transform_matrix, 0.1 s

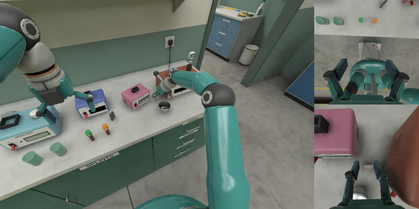R 702 -305 54, 53 19 -83, 33 -94 -1, 40. L 463 82 312, 0 0 -100, 0 -100 0, 96. Camera 134 -35 615, 62 -30 -72, -43 -90 0
right matrix: 0.782 0.334 0.526 0.702 0.273 -0.942 0.193 -0.305 0.560 -0.007 -0.828 0.054; gripper: 0.040
left matrix: 1.000 0.000 -0.001 0.463 0.000 -1.000 0.000 0.082 -0.001 0.000 -1.000 0.312; gripper: 0.096

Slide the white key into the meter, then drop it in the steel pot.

right matrix: 0.782 0.334 0.526 0.702 0.273 -0.943 0.192 -0.305 0.560 -0.006 -0.828 0.049
